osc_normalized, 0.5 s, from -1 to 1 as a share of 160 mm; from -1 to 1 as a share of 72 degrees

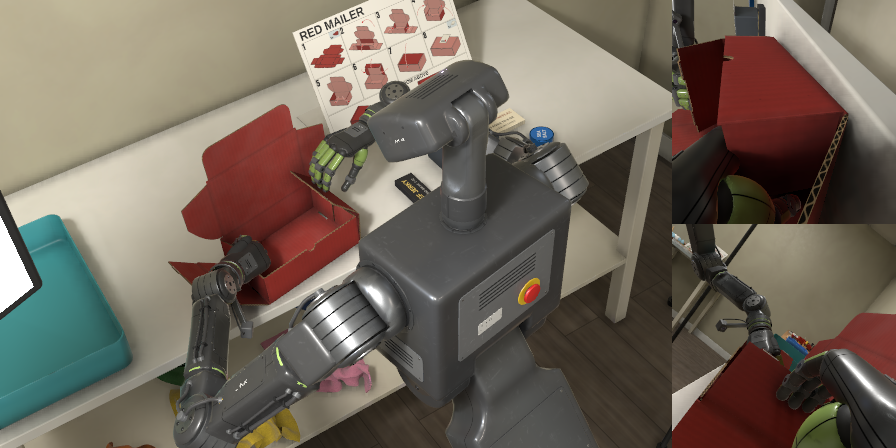R 514 -133 116, -2 58 -81, -2 81 58, 48, tips 15 14 125, 21 77 125, 4 77 125, -12 80 122, -28 82 109. L 542 100 31, 76 -15 -64, 11 99 -9, 0, tips 16 -42 123, 22 -55 126, 8 -52 126, -13 -49 123, -29 -50 109. Base. Camera -654 700 1391, 59 -41 -69, -64 -76 -9

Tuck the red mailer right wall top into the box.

[-0.013, 0.137, -0.319, -0.125, -0.008, 0.016, 0.10, -0.001, 0.051, -0.006, -0.001, -0.029, -0.004, 0.000, -0.018, -0.001, 0.000, -0.043, 0.000, 0.000, -0.038, -0.002, -0.002, 0.000, 0.001, 0.000, 0.000, 0.000, 1.00, 0.000, 0.000, 0.000, 0.000, 0.000, 0.000, 0.000, 0.000, 0.000, 0.000, 0.000, 0.000, 0.000, 0.000, 0.000, 0.000, 0.000, 0.000]
